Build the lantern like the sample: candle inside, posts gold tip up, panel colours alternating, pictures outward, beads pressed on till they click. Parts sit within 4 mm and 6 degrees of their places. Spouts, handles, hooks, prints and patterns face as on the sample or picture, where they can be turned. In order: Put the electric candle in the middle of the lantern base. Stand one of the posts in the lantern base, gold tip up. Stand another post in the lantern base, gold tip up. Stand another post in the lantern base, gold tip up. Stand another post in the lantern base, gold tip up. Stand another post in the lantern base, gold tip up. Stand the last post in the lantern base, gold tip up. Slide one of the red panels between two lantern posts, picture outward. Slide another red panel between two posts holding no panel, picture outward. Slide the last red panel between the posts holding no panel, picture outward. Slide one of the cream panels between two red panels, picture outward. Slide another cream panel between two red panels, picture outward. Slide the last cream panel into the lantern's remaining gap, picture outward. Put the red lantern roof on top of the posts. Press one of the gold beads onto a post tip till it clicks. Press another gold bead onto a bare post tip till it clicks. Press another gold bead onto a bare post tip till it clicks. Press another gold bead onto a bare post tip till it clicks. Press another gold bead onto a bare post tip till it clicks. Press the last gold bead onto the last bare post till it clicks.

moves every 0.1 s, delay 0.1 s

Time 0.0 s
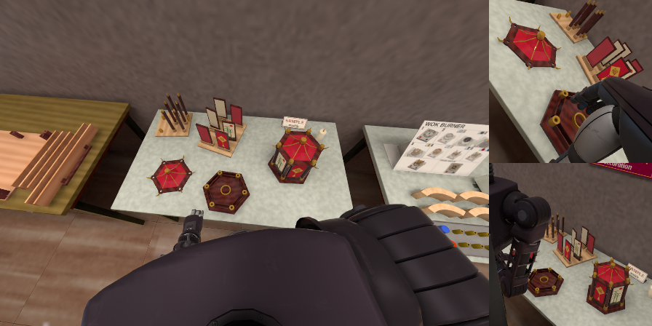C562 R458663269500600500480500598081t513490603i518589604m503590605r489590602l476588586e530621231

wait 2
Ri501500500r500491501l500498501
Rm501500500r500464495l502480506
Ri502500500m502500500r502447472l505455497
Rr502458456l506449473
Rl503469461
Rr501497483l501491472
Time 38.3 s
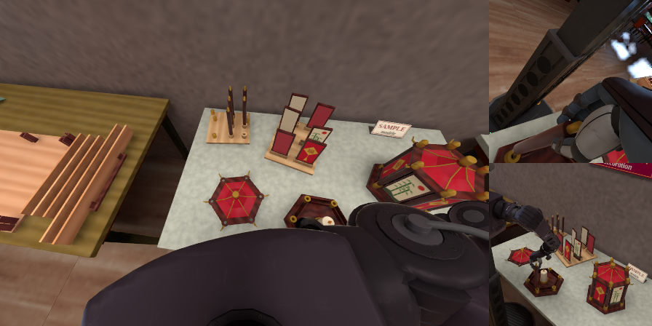C562 R586616245500600500411500454012t513524605i521549605m506548605r492536547l482535543e610521217

R499503501500499499500
hold
hold
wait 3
R499500502
hold
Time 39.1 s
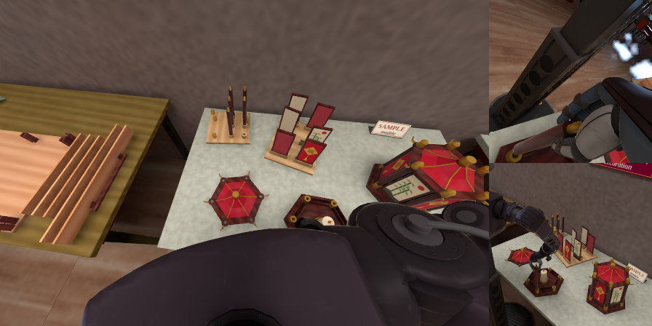C562 R586617245500600500412500453012t513524605i521549605m506548605r492536547l482535543e611522219

R498500502
hold
hold
hold
R498500501501500500500t502520493i497490496m499492496
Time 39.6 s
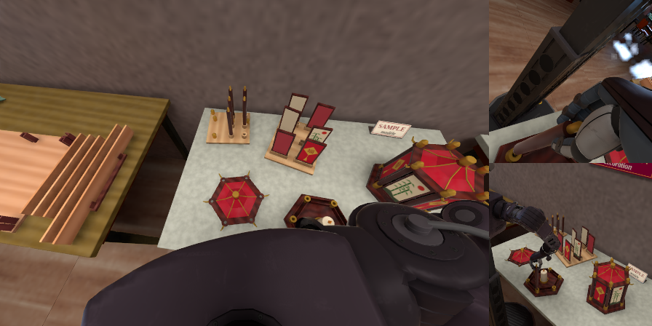C562 R586617246500600500412500453012t513524605i521549605m506548605r492536547l482535543e611522219

R497501501503500500500t502524490i497487495m499490495
R496503501503500499500t502524490m499489495
R497504501
R498505501
R499506501500500500500
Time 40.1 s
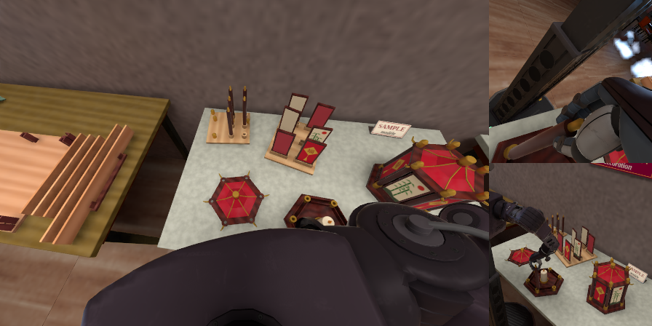C562 R585618246501600503412503453010t513526604i522549606m506548606r492536547l482535543e611522218

R499506501
R499507501
R500509501
R501510501t502522492m498488494
R502510502
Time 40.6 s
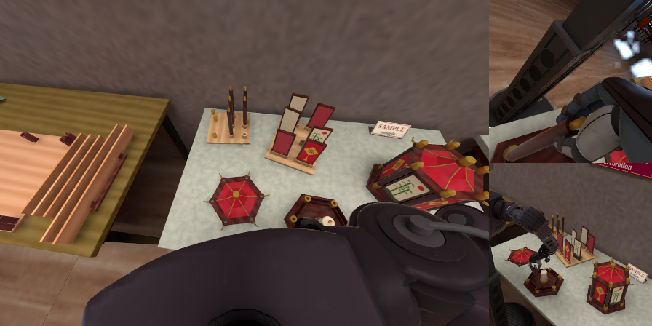C562 R585620246501600503412502453010t513526603i522549606m506548606r492536547l482535543e613524220

hold
R502508502
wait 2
R501503502
R501498502
R501495502498500501500
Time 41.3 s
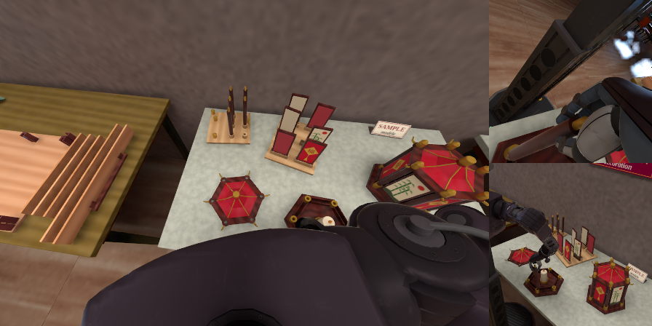C562 R586620246501600503412503453009t511526603i522549606m504547605r492536547l482535543e613524220

R499493501497500501500
R498494501
R498497501499500500500
hold
hold
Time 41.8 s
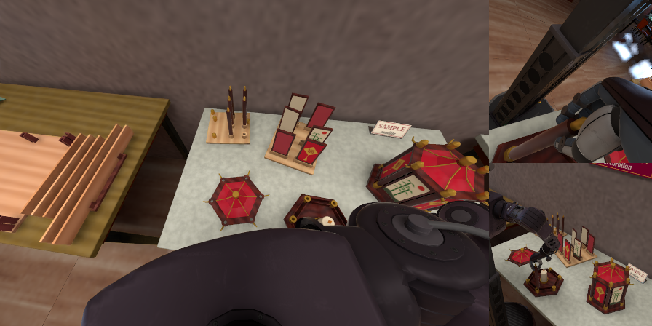C562 R585618246500600501412500453009t511526604i522549606m504548606r492536547l482535543e612523220

hold
hold
R499500501500500502500
R500500501500500504500
R500500501500500505500
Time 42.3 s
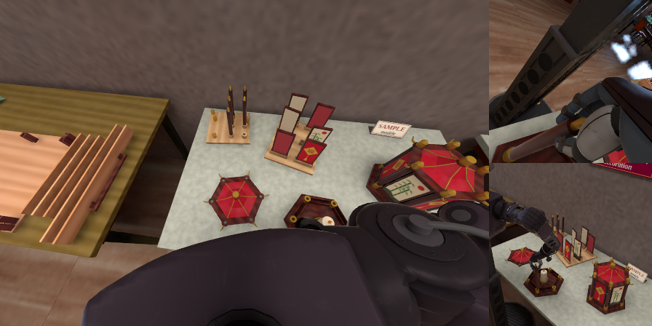C562 R585618246498600501412499453009t511526604i522549606m504548606r492536547l482535543e612523220

R500499501500500504500
R500499501500500503500
hold
hold
hold
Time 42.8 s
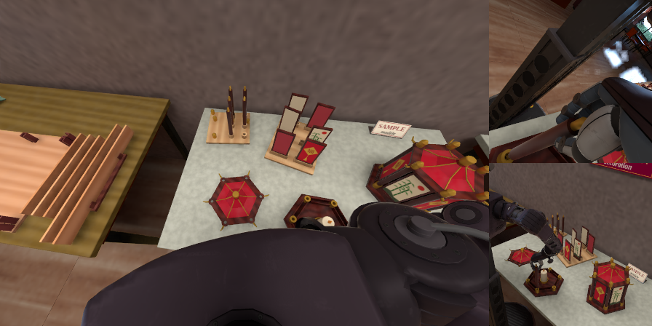C562 R586618246492600501412494453009t511526604i522549606m504548606r492536547l482535543e612524219

R498502501
R498503501
R498504501
R499505501
R499506500
R499505500
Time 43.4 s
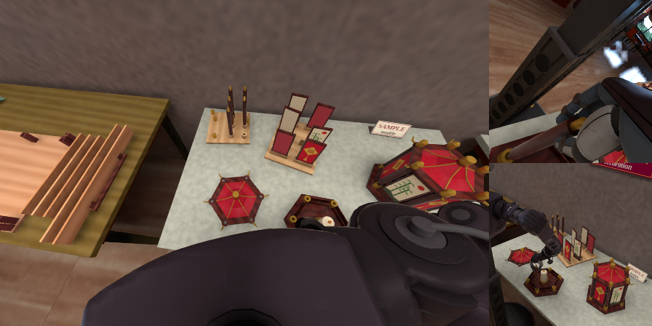C562 R585620246492600501412494453009t511526604i522549606m504548606r492536547l482535543e613525220

R498505501
R498503501
R499499501
hold
hold
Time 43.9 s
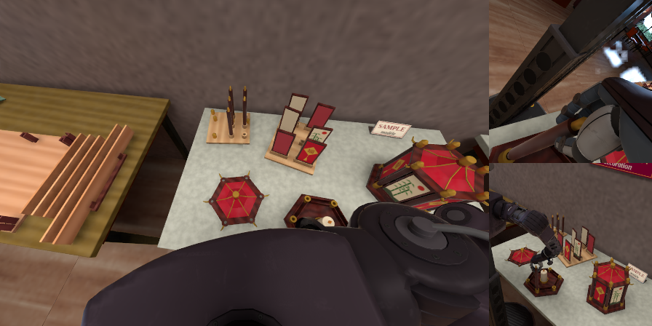C562 R586621246493600501412494453009t511526604i522549606m504547606r492536547l482535543e613526221

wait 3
R499500500
R499502500
R499505501499500499500
R499507501
R500507501
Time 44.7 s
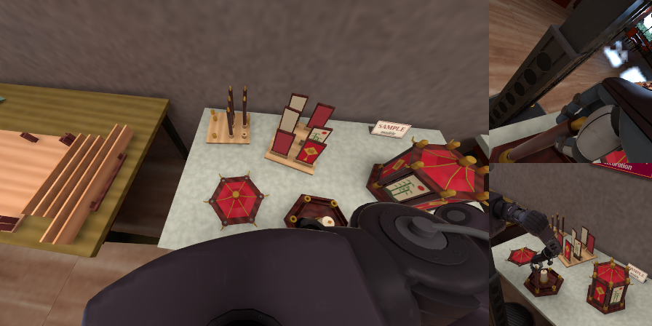C562 R586622246493600500412494453009t511526604i522549606m504547605r492536547l482535543e614527221

R500506501
hold
hold
hold
R500505501
R500507501
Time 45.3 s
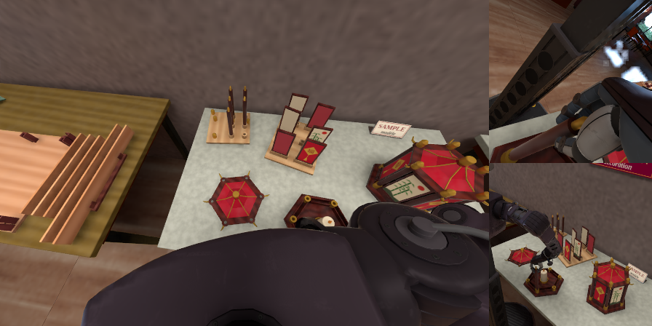C562 R586623246493600500412494453009t511526603i522549606m504547605r492536547l482535543e614527222

R500509501
R499510501
R499510501
R499509501
R500505501
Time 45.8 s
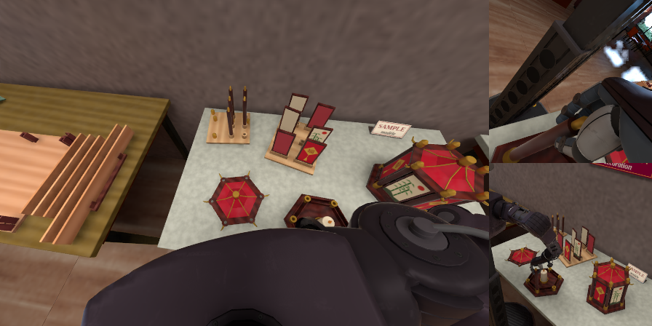C562 R586625246493600500412494453009t511526603i522549606m504547605r492536547l482535543e615529224

R500503501
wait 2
R499502501t503515495i497491497m500492496
R499500501t501505499i499497499m500497499
R499499501t500499500i500501500m500501500
R499498501t500497500i500503500m500503500
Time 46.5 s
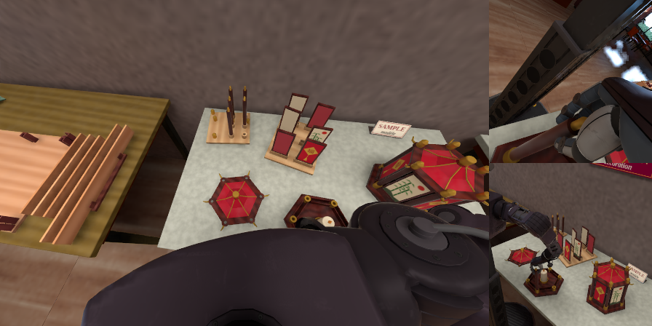C562 R586625246493600500412494453011t511525604i522549606m504548606r492536547l482535543e615529223

R499493501t500495500i500506500m500506500
R499487501t501484500i499517499m500519499r500500503l500499501
R498478501t501488500i499515499m501517499r500499504l500498504
R497473503500501500500t501494500i498509499m501510499r500498506l500499503
R489472514500505500500m501502500l501499505
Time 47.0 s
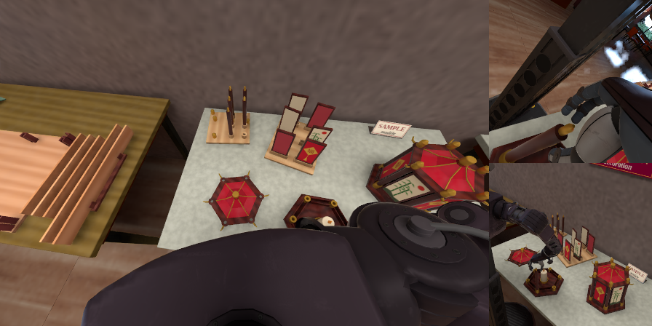C562 R585618246493600500412494453041t512512604i521566605m504566605r492535550l482534545e613525221

R480475526500510500500i499500500r500500502
R472483538500513500500r500500502l501499503
R467491544500514500500
R465497547500515500500l500500501
R465499547500515499500
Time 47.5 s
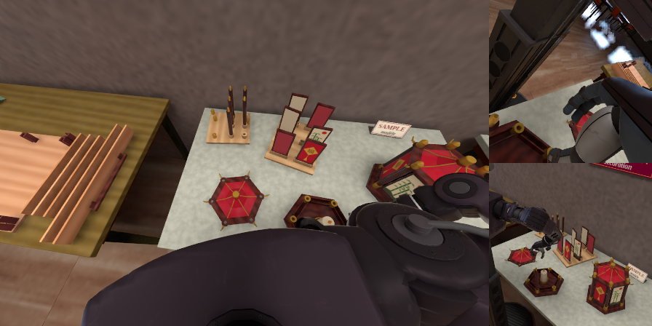C562 R574609262494600501405495471041t512512604i520566605m505566605r492534555l483533550e613523223

R465500547500515499500
R464500547501515500500
R465500547501514500500
R465500547501514500500
R464500548500515499500
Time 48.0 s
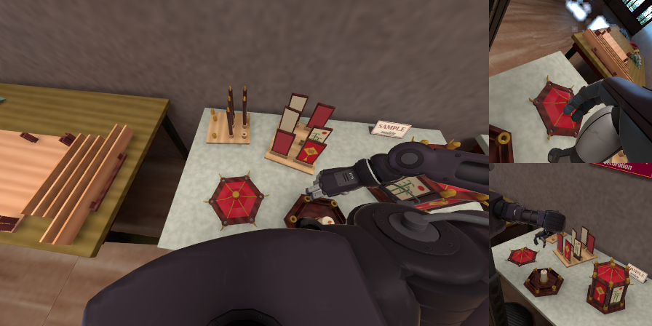C562 R557609286496600502400496495041t512512604i520566605m505566605r492534555l482533550e619532244

R464500548500515499500
R464500548501515500500
R464500547501515500500
R464500547500515500500
R464500547500515500500
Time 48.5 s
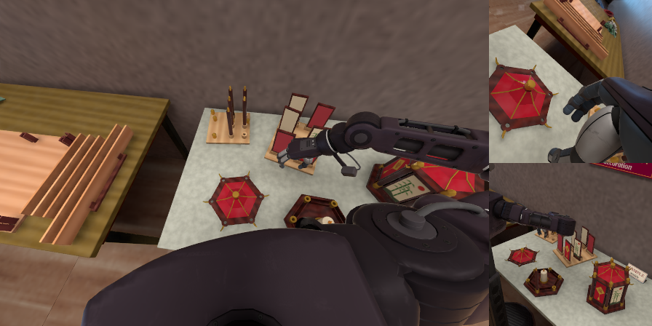C562 R540609309497600502402497521041t512512604i520566605m505566605r492534555l482533550e618547268

R465500547501515499500e476527545
R465499547501515499500e473521544
R465499547501515499500
R465500547500514499500
R465500547500514499500
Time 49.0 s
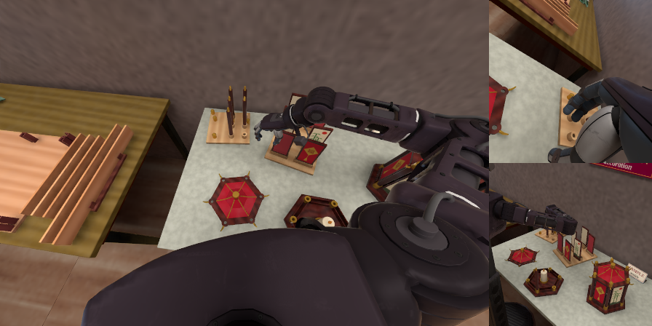C562 R523608333499600501411498545041t512512604i520566605m505566605r492534555l482533550e605561291

R465500548501515500500
R465500547501515500500
R465500546500515499500
R465500546500515499500
R465500546501515499500
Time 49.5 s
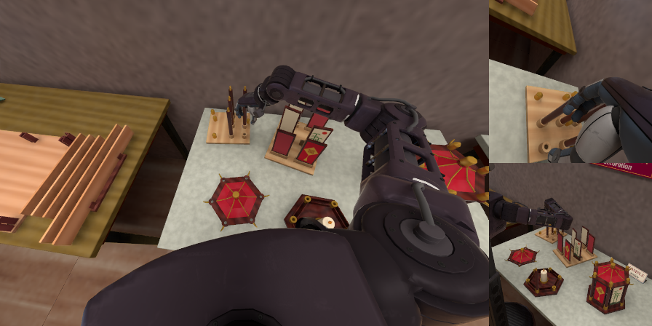C562 R506608357499600500425500567041t512512604i520566605m505566605r492534555l482533550e585568308

R468502542501513499500
R472503537501512499500
R478505529501509499500
R483506522501507500500
R489507514501505500500
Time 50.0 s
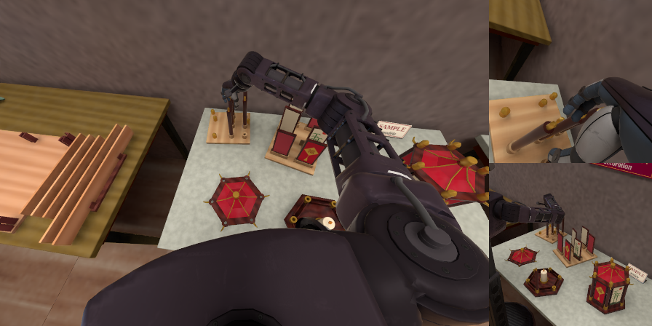C562 R493610376500600499440501580041t512513604i520566605m505566605r492534555l482533550e563569318

R493507508501504500500
R497505504e494498502
R498504501501501499500
hold
hold
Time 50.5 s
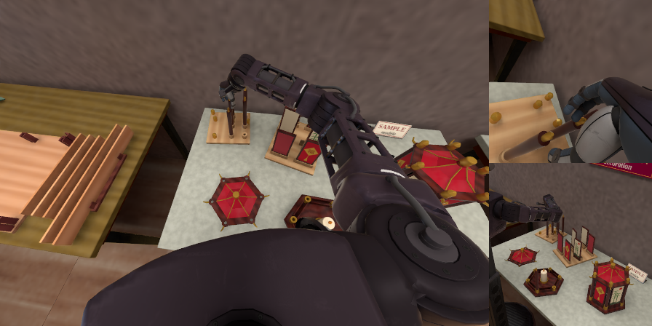C562 R490613379500600500444500583041t512513604i520566605m505566605r492534555l482533550e557569319

R499499499500500500500
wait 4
R500499497
hold
hold
hold
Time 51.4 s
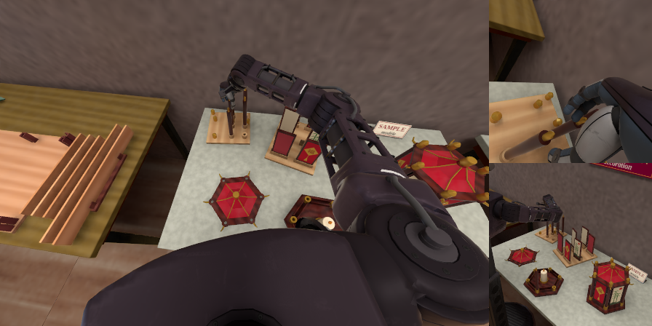C562 R491613379500600500444500583041t512513604i520566605m505566605r492534555l482533550e557569319

R498507498t500505500i500495500m500495500
R497514497
R497522497i500495500m500495500
R498525498t500503500i500496500m500495500
R499522498t500503500i500496500m500495500
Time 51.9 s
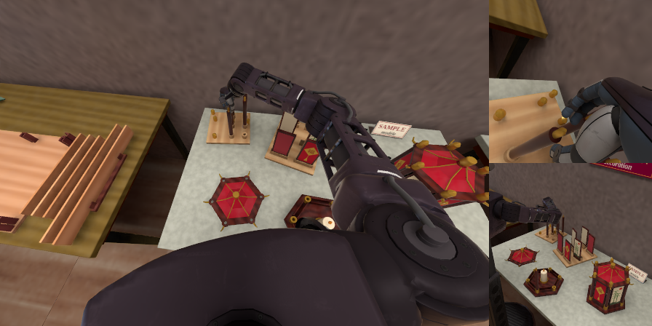C562 R490619379500600500444500583031t512517604i520561605m505561605r492534555l482533550e557572318

R499516499i500496500m500495500
R499509499t500503500i500496500m500495500
R499505499t500503500i500496500m500495500
Rt500503500i500496500m500495500
Rt500503500i500496500m500495500
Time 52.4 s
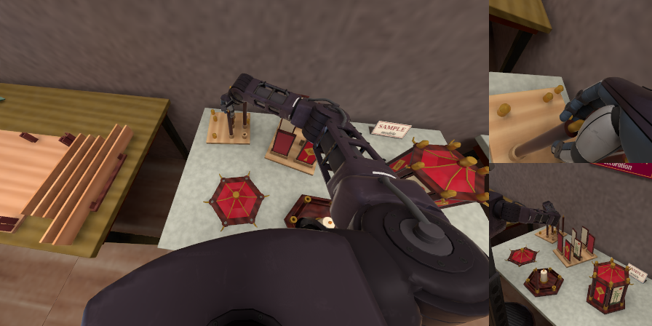C562 R490626379500600500444500583020t512521604i520555605m505553605r492534555l482533550e555576317

Rt500503500i500496500m500495500
Rt500504500i500496500m500495500
Rt500499500i500496500m500501500
Ri500495500m500501499
Rt500504500i499499500m500497499
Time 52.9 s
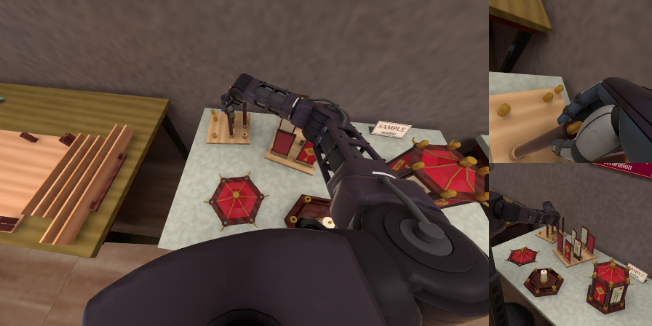C562 R490626379500600500444500583015t513522604i520549605m505549606r492534555l482533550e555576317

Rt501511498i499499499m500494498r500500499l500500499
Rr500500497l500500498
Ri499497498
Ri499496499m500495498l501500498
Rt500509498r500500498l501501498
Rm499494498r500500498
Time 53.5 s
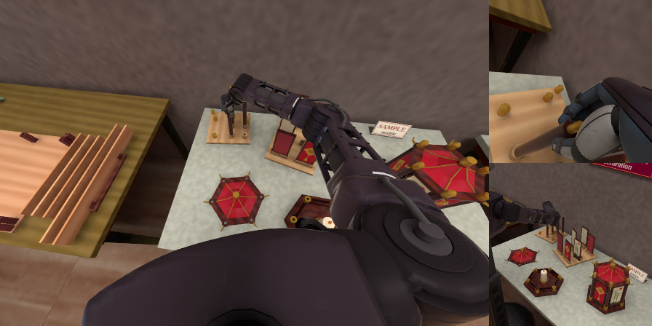C562 R490626379500600500444500583013t513524605i520550605m506548605r492534552l483533547e555576317

R499496499t500510497i499495498r500500498l500500498
R499490499r499500498l500500498
R500481498t500511497r499500498
R501473497500499500500r500500498l500500498
R509471489500496500500r500501498l500501498
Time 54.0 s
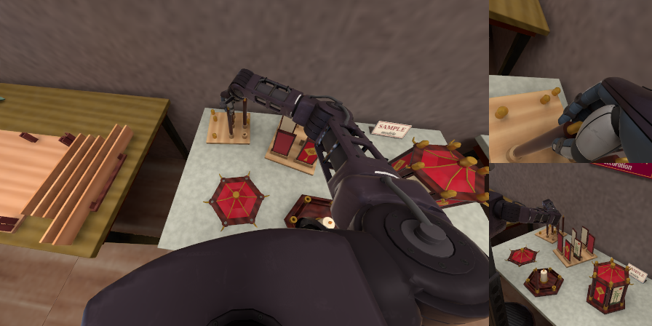C562 R490621378500600500444500583012t513524604i520549605m505548606r491534549l482534545e556574318

R522476476500494500500
R534485465500492500500e551493487
R540494459499492500500t500513497m500493497r500501499l500501500
R541498457499491500500t500513496
R541500457499491500500
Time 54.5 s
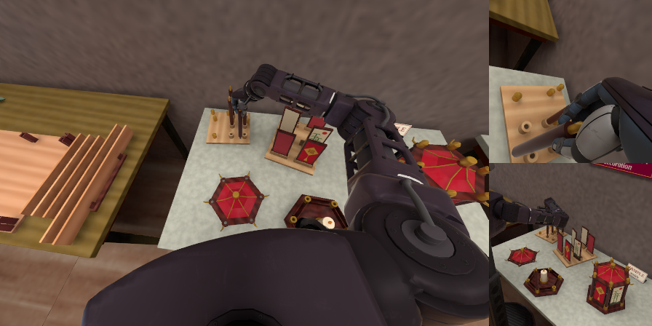C562 R504612364500600500435500576012t513524604i520549605m505548606r492535547l482535543e574570313

R541500457499491500500
R542500456499491500500
R542500456500491500500
R542500457500491500500
R541500457499491500500
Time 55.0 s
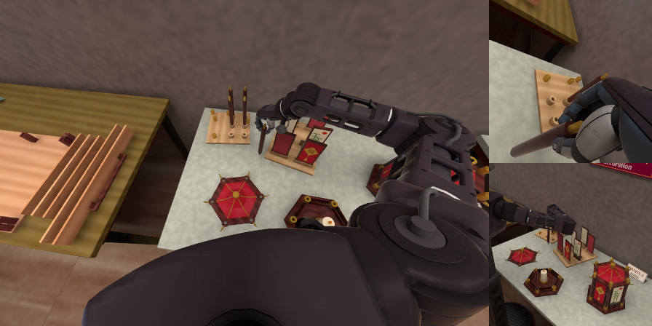C562 R525612343500600501424499565012t513524604i520550605m505548606r492536547l482535543e599566297

R541500457499491500500
R542500457499492500500
R542500457499492500500
R541500457499491500500
R541500458499491500500
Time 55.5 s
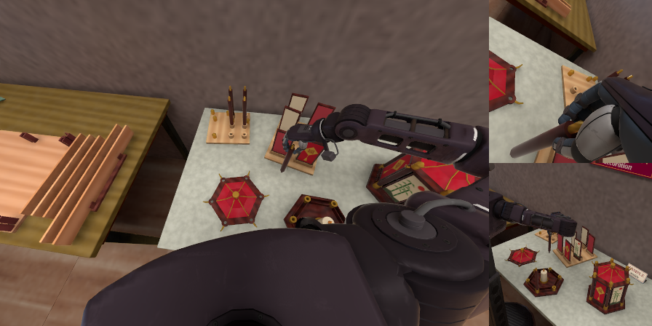C562 R546612321499600500415500553012t513524604i520550605m505548606r492536547l482535543e616552273

R541500458500491500500e509464450
R542501458500491500500t499512497m500492496e504466451
R542500458500492500500e499471453
R543500458499492499500e497477451
R541500459499491499500
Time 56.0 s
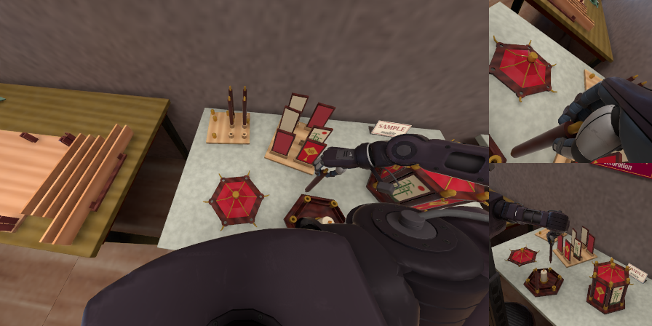C562 R568612300500600500408500540012t512524604i520549605m505548606r492536547l482535543e619533248

R541500459499491500500
R541500459500491500500
R542500458500491500500
R540501460499492500500
R538501463499492499500
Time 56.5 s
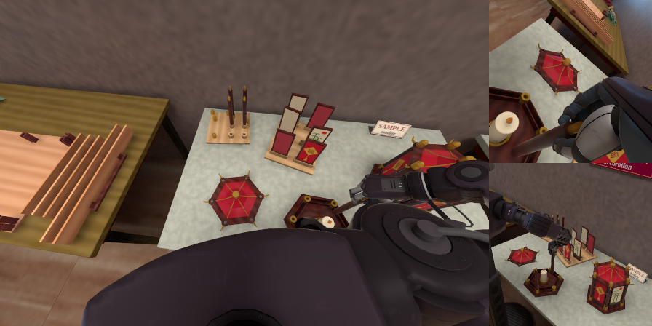C562 R589612279499600501403499525012t512524604i520549605m505548606r492536547l482535543e615529225

R532502469499493499500
R524505475499495499500
R516508484499496499500
R510509491499497499500
R504508496499498500500
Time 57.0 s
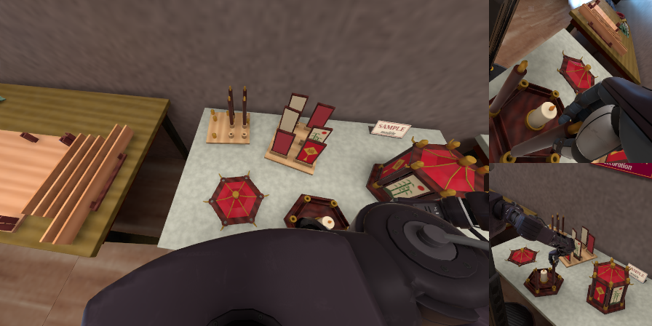C562 R602614265500600500401500516012t512524604i520549605m505548606r492536547l482535543e612530215

R501506499
hold
hold
hold
hold
R499500501
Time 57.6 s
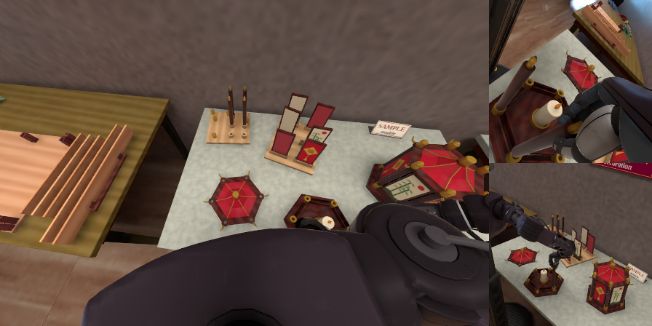C562 R603617265499600500401499514012t512524604i520549605m505548606r492536547l482535543e612531216

R499500503
R498500503
hold
hold
hold
R498500501501500499500
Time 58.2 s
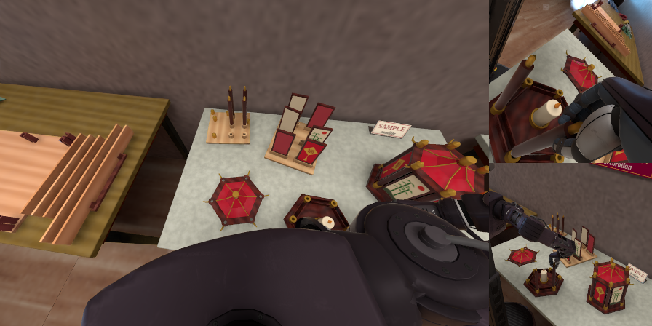C562 R603617265499600500401500514012t512524604i520549605m505548606r492536547l482535543e612531216

R497502502503500499500
R497504502503500499500i500496499m500492495
R498505501
R498506501
R499506501
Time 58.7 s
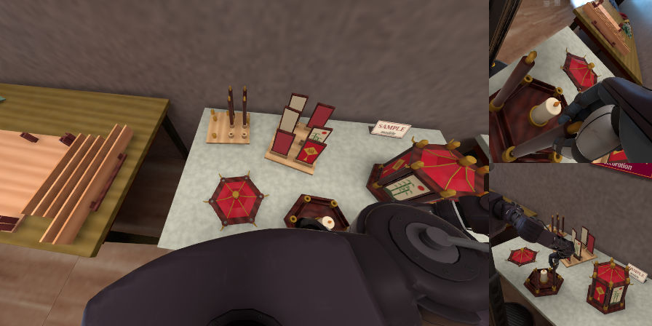C562 R602618266501600503401500514012t512524604i520549605m506548605r492536547l482535543e612532215

R499505501
R499504500
hold
R499499501
hold
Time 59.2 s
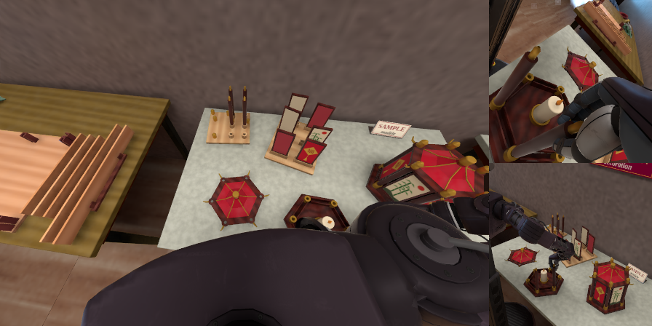C562 R602620266501600503401500514012t512524604i520549605m506548605r492536547l482535543e613533216

hold
hold
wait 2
R498501500t501517495i499495498m499489495
R498503500t502523491i498492497m499487493
R499505501m498486493
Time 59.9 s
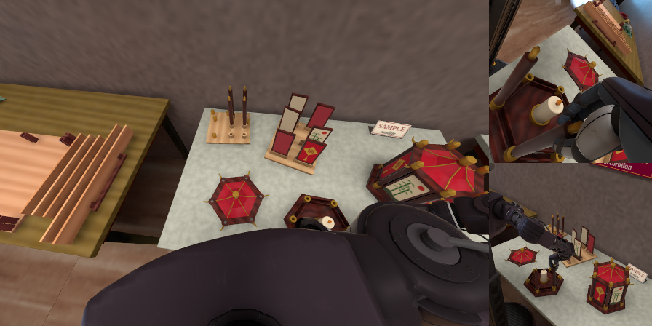C562 R602620266501600503401500514012t512524604i520549605m506548605r492536547l482535543e613533216

R500507501t502523491
R500508501
R499508501t502520493i498488496m503491496
R499509501
R499509502501500500500
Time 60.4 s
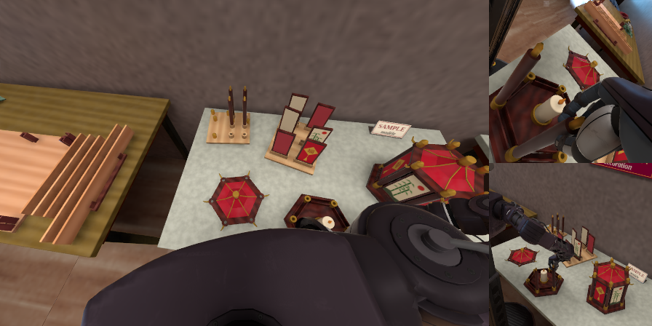C562 R602623266500600503401500514007t513528603i521551606m503544604r492536547l482535543e614535217

R500509501i496486495m501491495
R500508501500500500500
R500504501t498518493i496485494
R499502501
Ri496485494m499493496
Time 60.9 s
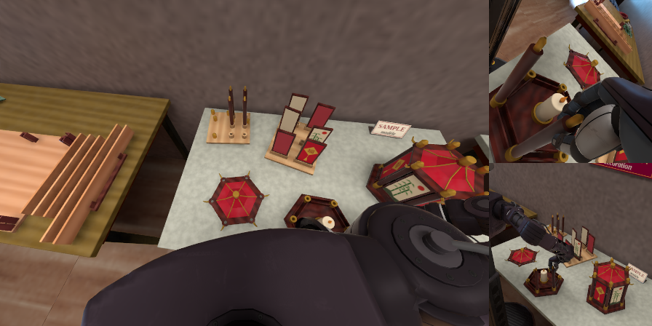C562 R603625266500600503401500514008t516527604i522552606m506543604r492536547l482535543e614536217

hold
hold
R501501502
R502501503
R502500504t496519492m498494496
R502500505
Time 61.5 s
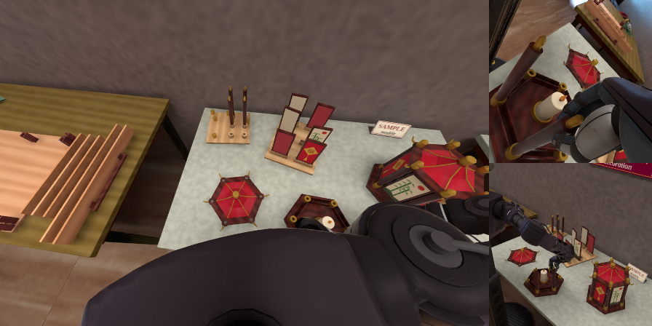C562 R603624266500600503401500515008t516527604i521552606m506543604r492536547l482535543e614536218

hold
Rt497515495i497487495m501495497
hold
Rt499516495i497486495
Rt498515495i497488496m500496498
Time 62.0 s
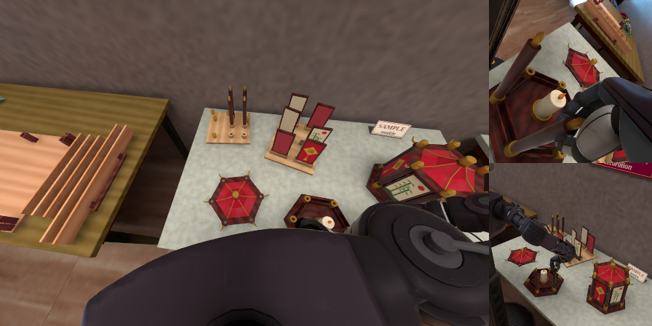C562 R604624267500600503401500515009t512526604i522551605m505544604r492536547l482535543e614536218

R498500500t498513496i497489496m500497499
R497500499
Rt502514496i496488496m499495498
R498500499
hold
Rt504515496i497488496
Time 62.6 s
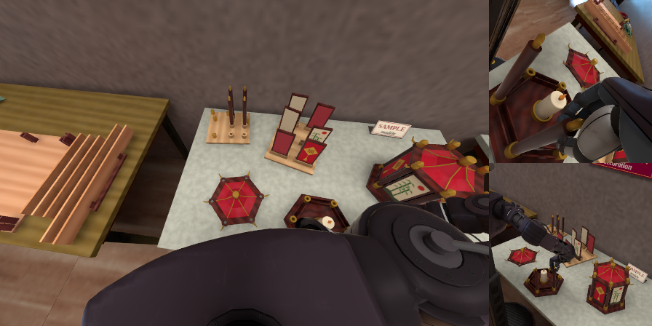C562 R603624267500600503401500515007t509527604i521550605m505543604r492536547l482535543e614536218

hold
Rt504511497i498491497m500497499
R499499501t501504499i499497499m500499500
Rt500499500i500501500m500501500
R499498501t500497500i500503500m500503500
R499497501t500495500i500505500m500505500
R498492500t502485500i501516499m500519500r500500503l500498502
R498486500t503489500i499514499m500520500r500499503l500499502
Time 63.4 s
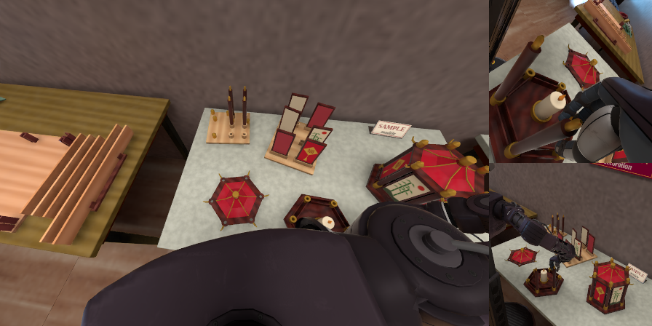C562 R603623266500600503401500514017t509522604i521555606m504548604r492536547l482535543e614536217

R499477501i499509499m501514500r500498506l500499505
R499470502500501500500i499502500m501506501r500500504l501499504
R497461506500503500500t501500500r500500503l500500502
R493457513500506500500r500500502l500500501
R486468529499508500500l500500501
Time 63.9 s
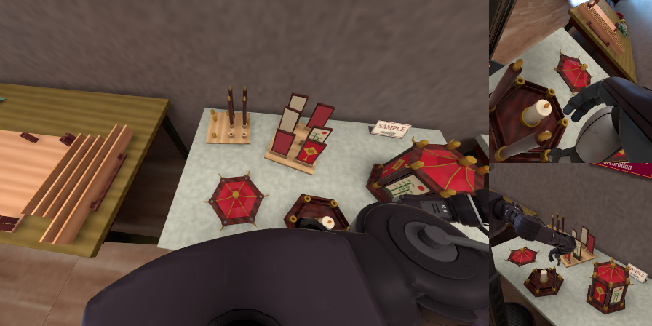C562 R603609268500600504401500517041t512513604i520567605m505566605r492535553l482533548e611530213

R480484544499508501500
R477496554500508501500r500500501l500500501
R477501556500508500500e516505542
R474502555500508500500e514505545
R471502553500508500500l501500501
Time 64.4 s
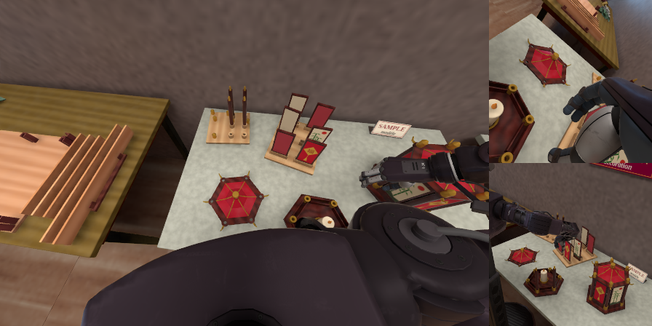C562 R593603291501600502405500531041t512513604i520566605m505566605r492534555l482533549e615528225

R469502552500509500500
R468502551501509500500
R466503550501508500500
R464503549501508500500
R462502548500508500500
